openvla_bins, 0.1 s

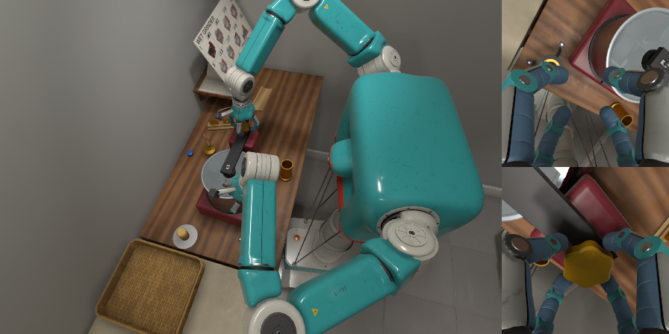R -25 -146 984, 4 52 85, 29 -82 49, 47, tips 0 -30 123, 30 0 123, 0 30 123, -30 0 123. L -29 87 752, -23 38 89, -86 -51 0, 46, tips 0 30 123, 30 0 123, 0 -30 123, -30 0 123. Base. Camera 1885, -5 -52 -85

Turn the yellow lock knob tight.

128 128 128 126 105 90 107 128 128 128 128 128 128 128 128 128 128 128 128 128 128 128 128 128 128 93 128 128 128 128 128 128 128 128 128 128 128 128 128 128 128
